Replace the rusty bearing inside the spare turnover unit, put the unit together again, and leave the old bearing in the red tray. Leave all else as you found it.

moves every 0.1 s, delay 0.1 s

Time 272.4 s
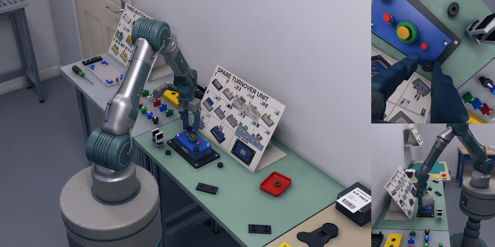C535 R494817699500600500407500537028e465680645

R498495491500440500500
R501495492500441500500
R503495492500441501500
R504497492499440501500
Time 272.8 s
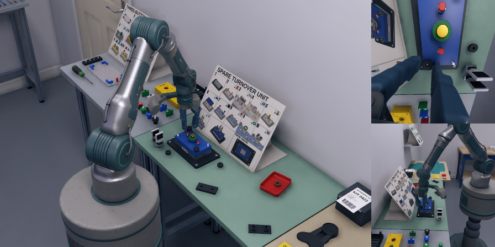C535 R494816696500600501413500451028e465677642

R505499493500440500500
R506501495500440500500
R507502496500441500500
R507502498500441500500
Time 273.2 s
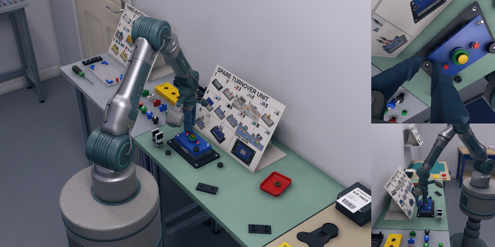C535 R496816694499600500484500401028e467678642

R507502500500440499500
R506502502500440499500
R505502504500445500500
R503501502501466500500
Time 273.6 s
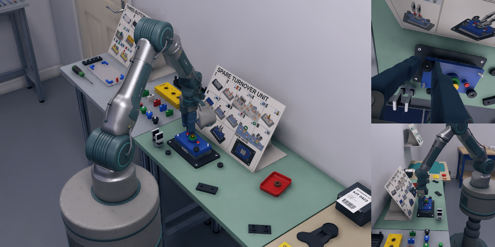C535 R499818695500600499566500425028e468680643

R500500500501488500500
R499498498
hold
R500499499500500499472
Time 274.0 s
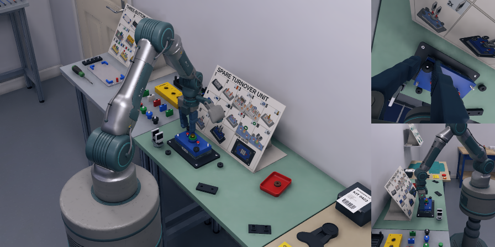C535 R499818695500600500573500432028e468680643

R499499500
R498499500500504500500
R497498498500525500500
R495498497500548500500
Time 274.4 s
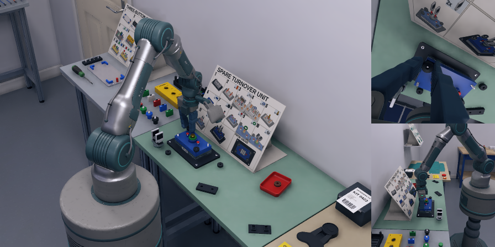C535 R499818695501600499563499422023e468680643

R494498498501558500500
R494498499501560500500
R494498500501561501500
R494498501501561501500
